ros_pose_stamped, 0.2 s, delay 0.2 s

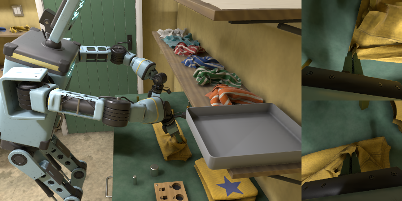R 665 -144 843, 46 1 -89, 1 -100 0, 2. L 557 208 831, -26 1 -97, -6 -100 1, 2. Base. Camera 411 -1126 1600, 9 88 -47, 99 -11 0
right_pose: {position: {x: 0.6648, y: -0.1441, z: 0.8432}, orientation: {x: -0.971, y: -0.002, z: -0.238, w: 0.003}}
right_gripper: {position: 0.0025}
left_pose: {position: {x: 0.5571, y: 0.2079, z: 0.8305}, orientation: {x: 0.991, y: -0.032, z: -0.130, w: 0.001}}
left_gripper: {position: 0.0024}
base: {forward: 0.0000, left: 0.0000, turn_left: 0.000}

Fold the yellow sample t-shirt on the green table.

right_pose: {position: {x: 0.6258, y: -0.1339, z: 0.8762}, orientation: {x: -0.978, y: -0.003, z: -0.211, w: 0.003}}
right_gripper: {position: 0.0001}
left_pose: {position: {x: 0.5437, y: 0.2049, z: 0.8437}, orientation: {x: 0.994, y: -0.033, z: -0.105, w: -0.001}}
left_gripper: {position: 0.0021}
base: {forward: 0.0000, left: -0.0001, turn_left: 0.000}
